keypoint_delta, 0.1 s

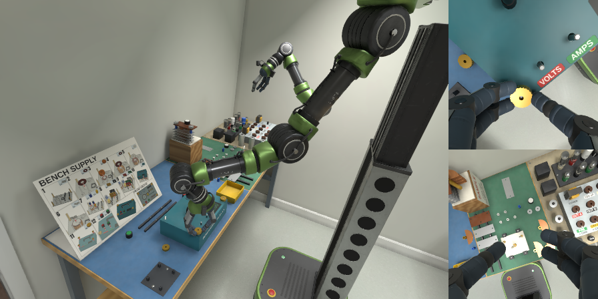R 210 313 1368, -32 93 20, 65 6 75, 42, tips 0 -30 145, 12 29 147, -12 29 146. L -31 659 646, -4 100 0, 96 3 28, 17, tips 0 17 145, 12 -16 146, -12 -17 146. Base. Camera 1556, 4 46 89, 100 -9 0

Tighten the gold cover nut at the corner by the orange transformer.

R500500500503500504497500497t500500500i500500500m500500500 L499500496488500484517501521t500491497i500507498m500507498 B500500500
